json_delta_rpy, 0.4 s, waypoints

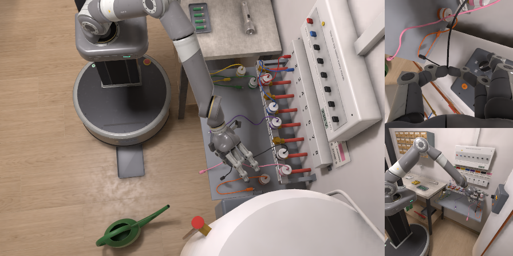R 673 472 194, 65 32 -69, 50 50 71, 0, tips 0 -13 158, 30 94 176, 0 7 160, -30 95 176. Base. Camera 955 191 1597, -30 9 -95, 11 99 6

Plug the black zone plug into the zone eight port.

{"arm": {"position": {"x": -18.4, "y": -2.2, "z": 12.5}, "rotation": {"roll": -2.4, "pitch": 2.1, "yaw": -5.4}, "thumb": {"thumb_x": 0.0, "thumb_y": 6.0, "thumb_z": -3.4}, "index": {"index_x": 0.0, "index_y": -0.1, "index_z": 0.4}, "middle": {"middle_x": 0.0, "middle_y": -10.3, "middle_z": -5.7}, "ring": {"ring_x": 0.0, "ring_y": -0.5, "ring_z": -0.4}}}
